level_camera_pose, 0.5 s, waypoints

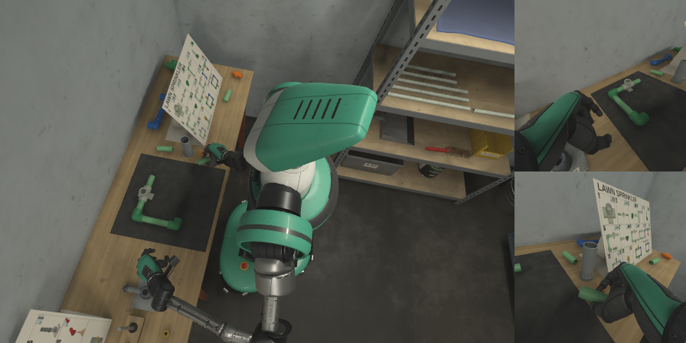R -144 1246 638, -48 88 -4, -38 -17 91, 11, tips 16 27 124, 15 62 125, 7 45 63, -10 43 56, -22 42 51. L -273 1155 205, 14 87 48, 91 8 -41, 23, tips 15 -20 124, 15 -74 125, 7 -43 74, -10 -40 66, -21 -39 59. Base. Camera 1305, 6 90 42, 100 -7 0
R464812410452588496462483591011t500500500i500500500m500500500r500500500l500500500 L432789301514587548591508459023t500500500i500500500m500500500r500500500l500500500 B500500500

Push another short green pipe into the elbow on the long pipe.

R453811383462587469418483555000t501512497i501489497 L432789301514587548591508459024l501500500
